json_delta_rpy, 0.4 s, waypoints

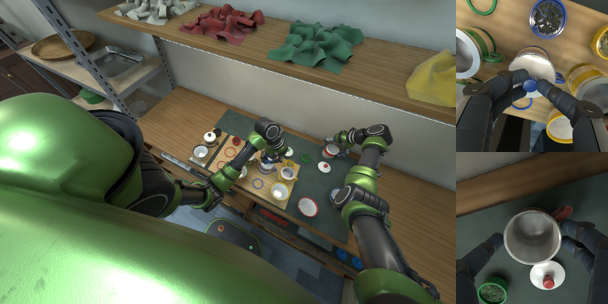R 766 -258 911, 17 -3 -99, -19 -98 0, 68, tips 0 -43 146, 12 42 147, -12 42 147. L 498 24 958, -1 4 -100, 20 -98 -4, 10, tips 0 14 145, 12 -13 147, -12 -13 147. Base. Camera 94 32 1630, 45 25 -86, 49 -87 0

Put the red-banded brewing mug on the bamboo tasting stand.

{"right": {"position": {"x": -0.1, "y": -0.3, "z": -0.1}, "grip": 0.37, "thumb": {"thumb_x": 0.0, "thumb_y": 4.7, "thumb_z": 0.0}, "index": {"index_x": 0.0, "index_y": -5.0, "index_z": -0.5}, "middle": {"middle_x": 0.0, "middle_y": -7.7, "middle_z": 0.0}}, "left": {"position": {"x": 0.0, "y": -0.5, "z": 0.1}, "grip": 0.14, "thumb": {"thumb_x": 0.0, "thumb_y": 4.4, "thumb_z": -0.3}, "index": {"index_x": 0.0, "index_y": -4.5, "index_z": -0.2}, "middle": {"middle_x": 0.0, "middle_y": -4.5, "middle_z": -0.3}}, "base": {"forward": 0.0, "left": -0.1, "turn_left": 0.0}}
